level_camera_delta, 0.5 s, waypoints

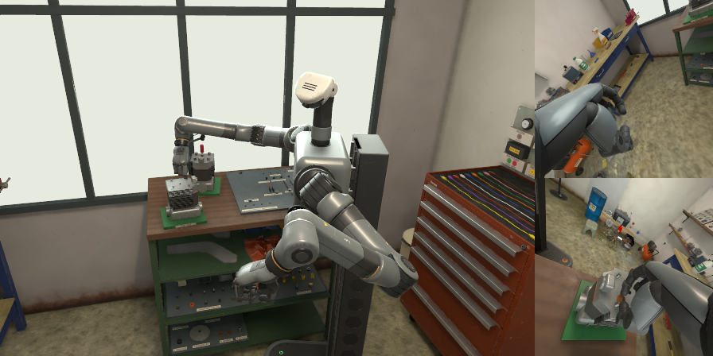R -353 770 1623, 1 100 1, -4 1 -100, 3, tips 17 32 107, 25 58 109, 6 45 65, -13 42 58. L -19 672 739, 0 100 0, 97 0 -25, 10, tips 18 -28 107, 26 -65 109, 6 -44 75, -13 -40 67. Camera 957, 1 43 90, 100 -2 0

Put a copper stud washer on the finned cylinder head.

R501501500500498500498t500503499i500497498m500500501r500500500 L499500500500499500499t500500500i500500500m500500500r500500500
